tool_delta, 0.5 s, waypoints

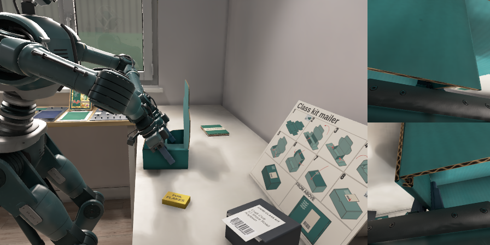R -37 404 882, 56 83 3, -6 1 100, 10. L -42 413 1121, 61 79 4, -8 1 100, 2. Base. Camera 441, 1 29 96, 100 -2 0

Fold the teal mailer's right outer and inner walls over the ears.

R516498517501500499498 L503502504501500499498 B500500500
